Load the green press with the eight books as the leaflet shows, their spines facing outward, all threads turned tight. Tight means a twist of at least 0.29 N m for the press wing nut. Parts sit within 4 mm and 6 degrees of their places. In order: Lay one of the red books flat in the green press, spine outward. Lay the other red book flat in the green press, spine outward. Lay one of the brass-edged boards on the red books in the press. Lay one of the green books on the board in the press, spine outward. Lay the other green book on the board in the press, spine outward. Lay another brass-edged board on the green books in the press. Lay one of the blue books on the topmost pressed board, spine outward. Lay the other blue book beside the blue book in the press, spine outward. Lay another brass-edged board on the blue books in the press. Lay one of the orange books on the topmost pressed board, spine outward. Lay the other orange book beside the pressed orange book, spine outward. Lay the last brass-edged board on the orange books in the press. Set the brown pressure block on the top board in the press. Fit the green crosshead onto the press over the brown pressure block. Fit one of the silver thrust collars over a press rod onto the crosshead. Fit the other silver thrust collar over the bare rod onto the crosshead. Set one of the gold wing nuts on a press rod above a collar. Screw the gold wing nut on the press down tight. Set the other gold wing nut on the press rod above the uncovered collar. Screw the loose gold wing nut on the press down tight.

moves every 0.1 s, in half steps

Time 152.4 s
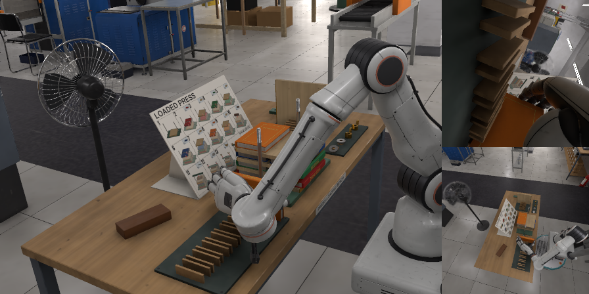C525 R509680544549530582414500552136t525471668i531662669m506662669r483662665l460653642e577580497

R505418504498514516500
R504422505496518522500
R504430505495520526500r501493503
R505434506496522529500
R508436506496522529500
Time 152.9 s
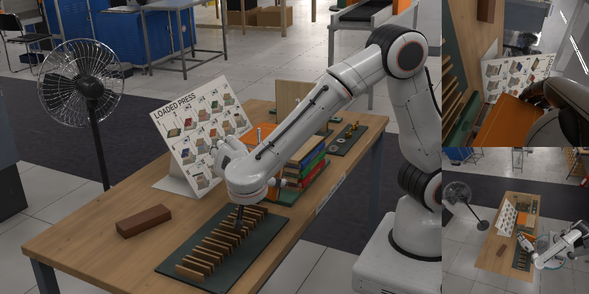C525 R510661544553543573423487563136t522472668i530662669m506662669r483662665l460653642e587574502

R511436508496520529500i499480506r501492503
R514436511496520529500
R519436514495520531500
R521438515495520531500
R526440519494520528500t494529508r501491503
